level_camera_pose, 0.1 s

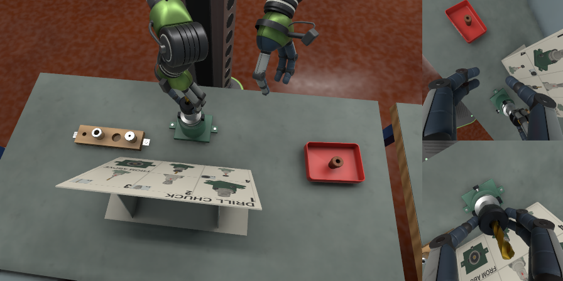R -84 603 360, 18 98 -11, 85 -21 -47, 43, tips 0 -31 145, 12 29 146, -12 29 146. L 131 488 344, 12 90 -43, -70 -23 -67, 45, tips 0 32 145, 12 -30 146, -12 -30 146. Base. Camera 762, -3 93 38, 100 3 0
R479651340518598489585479453043t500500500i500500500m500500500 L533622336512590457430477433045t500500500i500500500m500500500 B500500500

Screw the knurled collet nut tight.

R479651340509598481543479412028t500514497i500491498m500491498
